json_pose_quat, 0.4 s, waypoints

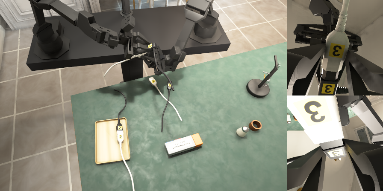R 392 66 1084, 5 93 -37, -99 8 9, 25. L 384 40 1038, 12 -71 69, 99 2 -15, 27. Camera 967 -32 1644, -52 6 -85, 13 99 -1
{"right": {"position": [0.392, 0.066, 1.084], "rotation": [0.388, -0.540, 0.626, 0.407], "gripper": 0.025}, "left": {"position": [0.384, 0.040, 1.038], "rotation": [0.635, 0.222, 0.324, -0.665], "gripper": 0.027}}

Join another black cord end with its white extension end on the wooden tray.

{"right": {"position": [0.392, 0.061, 1.082], "rotation": [0.395, -0.524, 0.615, 0.438], "gripper": 0.020}, "left": {"rotation": [0.635, 0.222, 0.325, -0.665], "gripper": 0.022}}
